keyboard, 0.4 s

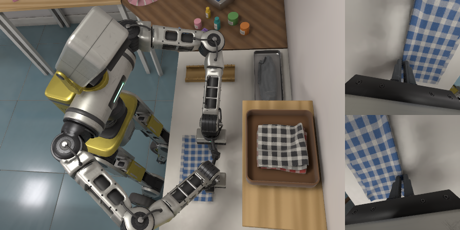R -57 1199 309, 0 100 6, 99 1 -11, 8. L -44 1198 466, -1 100 -5, -99 0 11, 7. Base. Camera 1222, -15 88 46, 98 17 0

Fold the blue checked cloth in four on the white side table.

R> f9 z2 L> f9 x7
